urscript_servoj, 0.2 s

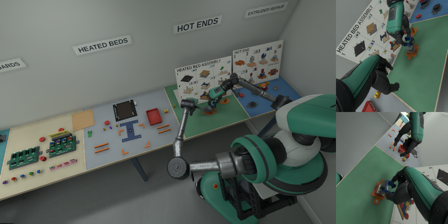R joints 63 8 -52 79 69 -79 -32, 499 98 98, 0 0 -100, 8 100 0, 17, tips 16 25 124, 15 69 125, 6 45 63, -10 43 56, -22 42 51. L joints 38 73 -30 116 83 -63 -7, 471 266 130, 0 0 -100, -77 63 0, 28, tips 15 -17 124, 15 -77 125, 7 -43 75, -10 -40 66, -21 -40 59. Torso joints 275. Base. Camera -86 590 1061, 54 -15 -83, -31 -95 -3
servoj([1.0937, 0.1466, -0.9124, 1.3718, 1.2113, -1.3709, -0.5655]) # right
rq_move(210) # right
set_thumb([0.016, 0.025, 0.124]) # right
set_index([0.015, 0.069, 0.125]) # right
set_middle([0.006, 0.045, 0.063]) # right
set_ring([-0.010, 0.043, 0.056]) # right
set_little([-0.022, 0.042, 0.051]) # right
servoj([0.6696, 1.2779, -0.5192, 2.0162, 1.4465, -1.1013, -0.1162]) # left
rq_move(179) # left
set_thumb([0.015, -0.017, 0.124]) # left
set_index([0.015, -0.077, 0.125]) # left
set_middle([0.007, -0.043, 0.075]) # left
set_ring([-0.010, -0.040, 0.066]) # left
set_little([-0.021, -0.040, 0.059]) # left
set_torso([0.275])
set_base([0.000, 0.000, 0.0000])

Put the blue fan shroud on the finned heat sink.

servoj([1.0999, 0.1157, -0.9172, 1.3049, 1.2406, -1.3675, -0.6662]) # right
rq_move(251) # right
set_thumb([0.017, 0.042, 0.120]) # right
set_index([0.017, 0.054, 0.121]) # right
set_ring([-0.010, 0.043, 0.055]) # right
set_little([-0.021, 0.041, 0.051]) # right
set_base([0.000, 0.000, 0.0002])
